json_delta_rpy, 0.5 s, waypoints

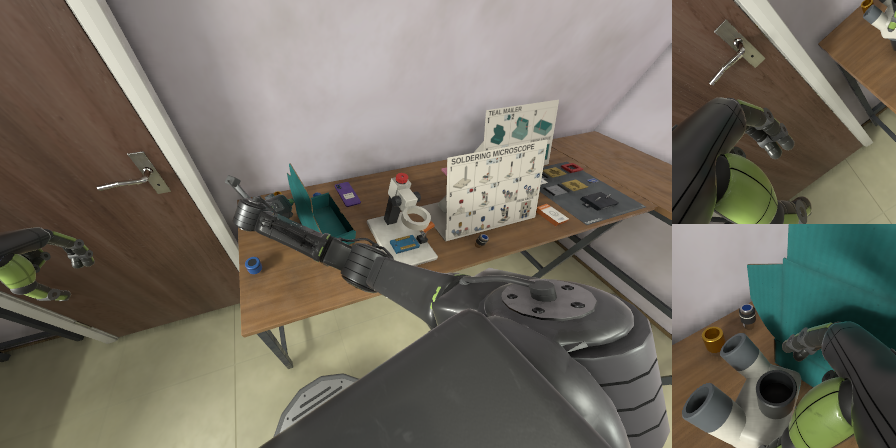R 653 -99 134, 53 15 -83, 28 -96 0, 96, tips 15 -12 123, 24 106 124, 7 106 125, -10 40 66, -21 39 59. L 464 269 327, 1 -1 -100, -96 29 -1, 46, tips 16 -16 124, 23 -77 125, 6 -77 126, -10 -40 66, -22 -39 59. Base. Head -28 49. Camera 92 -35 669, 58 -32 -75, -48 -88 0

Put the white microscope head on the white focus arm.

{"right": {"position": {"x": 14.9, "y": -2.1, "z": -30.9}, "rotation": {"roll": 0.6, "pitch": 0.2, "yaw": 0.0}, "thumb": {"thumb_x": 0.0, "thumb_y": -0.1, "thumb_z": 0.0}, "index": {"index_x": 0.0, "index_y": 0.1, "index_z": 0.0}, "middle": {"middle_x": 0.0, "middle_y": 0.2, "middle_z": 0.0}, "ring": {"ring_x": -0.1, "ring_y": 0.0, "ring_z": -0.4}, "little": {"little_x": 0.4, "little_y": 0.4, "little_z": -0.8}}, "left": {"position": {"x": 0.4, "y": 0.0, "z": 0.2}, "thumb": {"thumb_x": 0.1, "thumb_y": 0.6, "thumb_z": 0.0}, "index": {"index_x": 0.0, "index_y": -0.9, "index_z": 0.7}, "middle": {"middle_x": 0.0, "middle_y": -0.7, "middle_z": 0.0}, "ring": {"ring_x": 0.0, "ring_y": 0.7, "ring_z": -0.6}, "little": {"little_x": 0.1, "little_y": -0.5, "little_z": -0.8}}, "base": {"forward": -0.1, "left": 0.1, "turn_left": 0.0}}
